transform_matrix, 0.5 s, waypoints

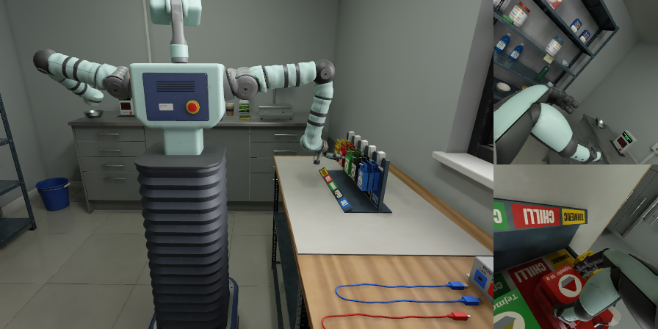R 142 -681 124, -7 -95 -29, 94 4 -35, 55, tips 13 9 104, 18 79 107, 4 73 105. L 459 596 392, 100 0 -1, 0 -100 -1, 65, tips 13 0 104, 18 -78 105, 3 -78 105. Base. Camera -1145 -267 538, 94 1 -33, 2 -100 0
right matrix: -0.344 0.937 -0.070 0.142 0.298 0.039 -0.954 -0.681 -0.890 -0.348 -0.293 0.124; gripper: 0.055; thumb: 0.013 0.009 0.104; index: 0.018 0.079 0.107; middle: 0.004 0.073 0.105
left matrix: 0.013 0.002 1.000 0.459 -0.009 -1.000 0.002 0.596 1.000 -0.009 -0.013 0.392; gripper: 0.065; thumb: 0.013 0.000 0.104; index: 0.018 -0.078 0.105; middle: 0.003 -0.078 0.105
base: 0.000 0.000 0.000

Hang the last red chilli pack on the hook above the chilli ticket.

right matrix: -0.343 0.937 -0.070 0.142 0.298 0.039 -0.954 -0.683 -0.891 -0.348 -0.293 0.120; gripper: 0.063; thumb: 0.013 0.002 0.104; index: 0.018 0.083 0.106; middle: 0.003 0.079 0.105
left matrix: 0.013 0.002 1.000 0.458 -0.008 -1.000 0.002 0.597 1.000 -0.008 -0.013 0.392; gripper: 0.066
